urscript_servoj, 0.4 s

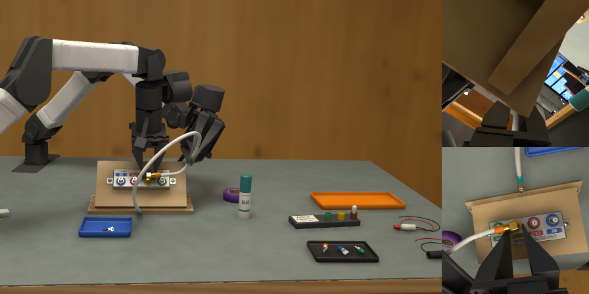R joints 37 46 47 81 80 -64, 435 -24 903, -3 20 -98, -98 -20 -1, 22. L joints 18 45 84 -28 19 15, 526 -23 939, 1 -100 -6, 90 4 -44, 6. Camera 636 -1193 1255, -4 97 -23, 100 5 5
servoj([0.6524, 0.8068, 0.8254, 1.4051, 1.3924, -1.1099]) # right
rq_move(181) # right
servoj([0.3110, 0.7835, 1.4691, -0.4849, 0.3309, 0.2671]) # left
rq_move(233) # left

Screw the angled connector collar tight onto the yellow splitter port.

servoj([0.6602, 0.6890, 1.0372, 1.2422, 1.4181, -1.1885]) # right
rq_move(238) # left
